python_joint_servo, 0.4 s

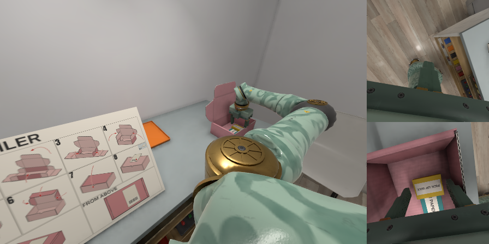R joints 101 136 -91 82 -128 98 -138, 35 -770 43, -12 -19 -98, -82 57 -1, 72. L joints 125 63 -84 138 -116 118 -128, 397 235 158, 18 -1 -98, 27 -96 6, 0. Torso joints 192. Base. Head -73 31. Camera 161 -87 428, 26 -82 -51, -95 -30 0
right.servo_j([1.763, 2.367, -1.590, 1.430, -2.240, 1.714, -2.400])
right.gripper.move(0.072)
left.servo_j([2.177, 1.106, -1.460, 2.411, -2.029, 2.065, -2.236])
left.gripper.move(0.000)
torso.move(0.192)
base.move(0.000, 0.000, 0.000)
head.move(-1.269, 0.536)

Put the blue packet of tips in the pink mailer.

right.servo_j([1.630, 2.415, -1.382, 1.533, -2.187, 1.858, -2.478])
left.servo_j([2.174, 1.107, -1.462, 2.412, -2.030, 2.062, -2.235])
torso.move(0.193)
